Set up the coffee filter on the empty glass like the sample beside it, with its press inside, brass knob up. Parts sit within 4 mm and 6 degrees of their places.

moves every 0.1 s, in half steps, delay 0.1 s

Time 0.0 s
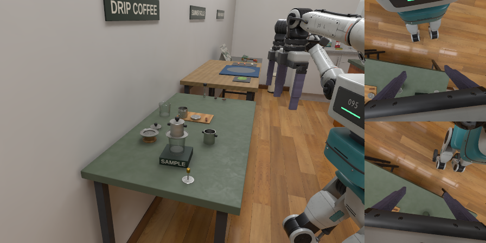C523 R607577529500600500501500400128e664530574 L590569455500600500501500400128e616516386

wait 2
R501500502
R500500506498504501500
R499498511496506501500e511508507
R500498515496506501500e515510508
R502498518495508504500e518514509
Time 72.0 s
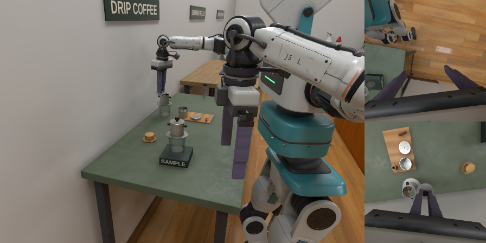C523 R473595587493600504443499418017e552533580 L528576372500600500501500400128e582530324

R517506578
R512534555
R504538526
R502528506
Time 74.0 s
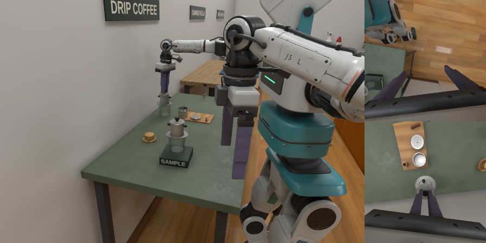C523 R475605600494600504443500418017e553538581 L528576372500600500501500400128e582530324

hold
hold
R500502500498500501522
hold
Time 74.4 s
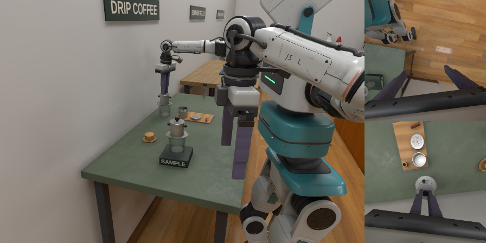C523 R475606600493600504443500418017e553538582 L528576372500600500501500400128e582530324

R500502500500500500500
hold
hold
hold
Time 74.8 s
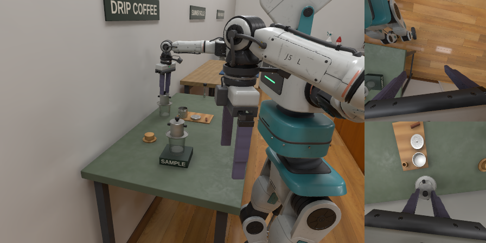C523 R475606600493600504443500418039e553538582 L528576372500600500501500400128e582530324

R500494500
R500482500
R501462497500500500540
R504438494500500500540
R517434482500500500540
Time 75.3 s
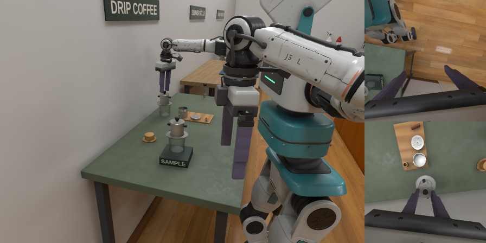C523 R476602600493600504443500418039e554537582 L528576372500600500501500400128e582530324

R541454459500500500540
R557474443500500500520
R562484438
R553492445
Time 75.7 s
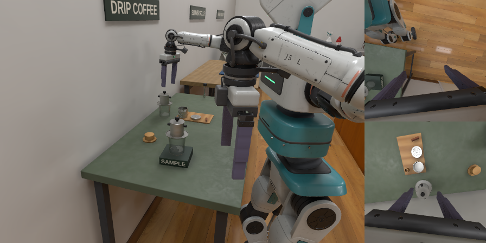C523 R485591590492600505443500418079e566534588 L528576372500600500501500400128e582530324

R536496463
R518498479e512494504
R510500491
R505500496
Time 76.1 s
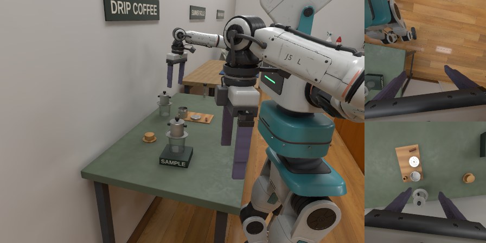C523 R491590583493600505443500418090e570534590 L528576372500600500501500400128e582530324

hold
hold
hold
hold
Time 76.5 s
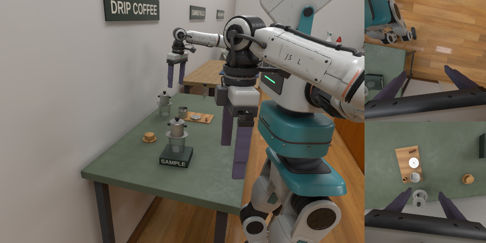C523 R492590583493600504443500418090e570534590 L528576372500600500501500400128e582530324

hold
hold
hold
hold
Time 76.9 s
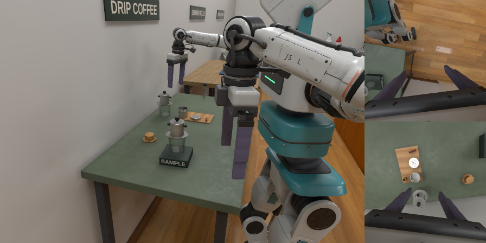C523 R492590583493600504443500418090e570534590 L528576372500600500501500400128e582530324

hold
hold
hold
hold
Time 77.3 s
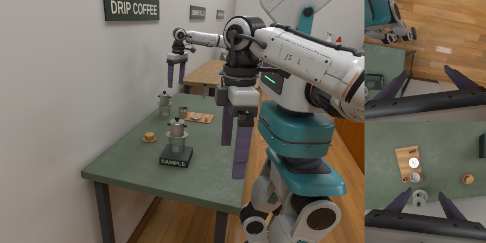C523 R492590583493600504443500418090e570534590 L528576372500600500501500400128e582530324

done
